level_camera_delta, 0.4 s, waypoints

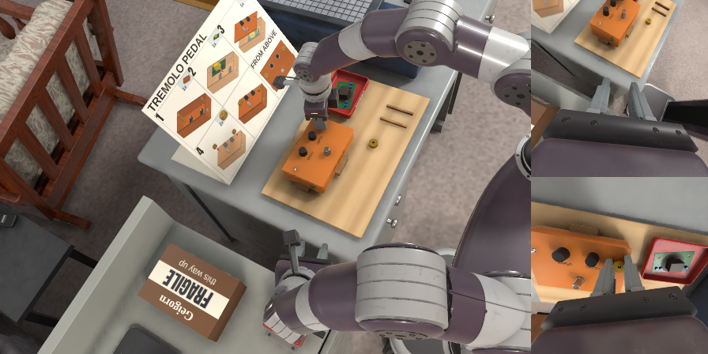R -58 996 633, 0 100 0, 16 0 99, 20. L -85 905 275, 11 73 67, 99 0 -17, 34. Base. Camera 1827, -18 88 44, 98 19 0

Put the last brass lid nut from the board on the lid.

R501500500500493500515 L500501499500500500500 B501500500
